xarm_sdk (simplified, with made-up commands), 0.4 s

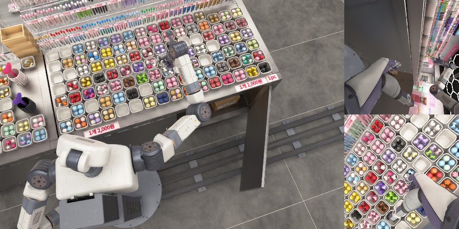R 601 -322 764, 3 81 -59, 36 -56 -75, 72, tips 15 -12 123, 15 105 124, 6 43 75, -10 40 66, -21 39 60. L 134 5 568, 25 -89 38, -83 1 55, 96, tips 15 12 123, 21 -106 124, 4 -106 125, -13 -107 122, -28 -104 102. Base. Camera -136 -280 1992, 33 -5 -94, -17 -99 0
right.set_servo_cartesian([601.4, -322.5, 763.9, -128.3, -18.0, 11.3])
right.set_gripper_position(635)
right.move_thumb(14.8, -12.2, 123.0)
right.move_index(15.2, 105.4, 123.8)
right.move_middle(6.2, 43.5, 74.5)
right.move_ring(-9.8, 40.2, 66.1)
right.move_little(-21.3, 39.2, 59.8)
left.set_servo_cartesian([133.5, 4.9, 567.7, 55.7, -48.0, 42.2])
left.set_gripper_position(850)
left.move_thumb(15.0, 12.0, 123.1)
left.move_index(21.1, -105.7, 124.2)
left.move_middle(4.0, -106.2, 125.3)
left.move_ring(-12.6, -106.9, 121.5)
left.move_little(-28.2, -104.4, 102.2)
base.move(0.0, 0.0, 0.0)

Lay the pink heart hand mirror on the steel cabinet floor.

right.set_servo_cartesian([601.4, -322.3, 764.1, -128.4, -18.1, 11.2])
right.set_gripper_position(629)
right.move_thumb(14.9, -11.9, 123.5)
right.move_index(15.1, 105.7, 123.6)
right.move_middle(6.2, 43.6, 74.2)
right.move_ring(-9.9, 40.3, 66.3)
right.move_little(-21.4, 39.3, 59.2)
left.set_servo_cartesian([133.6, 4.9, 567.7, 55.7, -48.0, 42.3])
base.move(-12.6, 88.0, 12.4)
